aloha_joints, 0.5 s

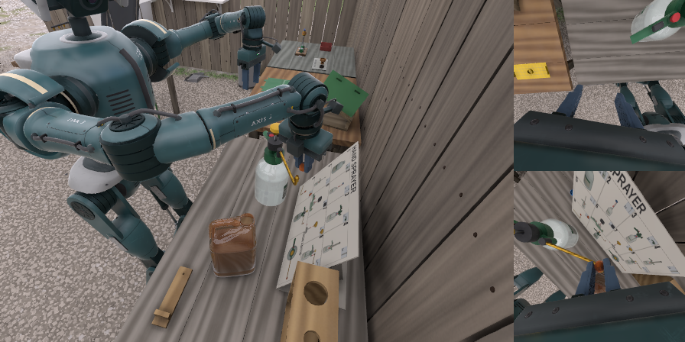R joints 99 15 -92 60 102 -83 -17, 599 -56 329, 10 20 -97, 88 -47 -1, 16. L joints 95 74 -76 119 -78 107 -150, 359 326 345, -2 1 -100, -30 -96 0, 59. Torso joints 437. Base. Camera 594 -553 746, -16 72 -68, 97 25 3
[1.662, 1.293, -1.320, 2.084, -1.367, 1.867, -2.617, 0.54, 1.733, 0.269, -1.598, 1.039, 1.772, -1.449, -0.303, 0.15, 0.437, 0.000, 0.000, 0.000]

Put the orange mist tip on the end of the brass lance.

[1.662, 1.293, -1.320, 2.084, -1.367, 1.867, -2.617, 0.54, 1.730, 0.301, -1.600, 1.087, 1.766, -1.449, -0.289, 0.00, 0.437, 0.000, 0.000, 0.000]
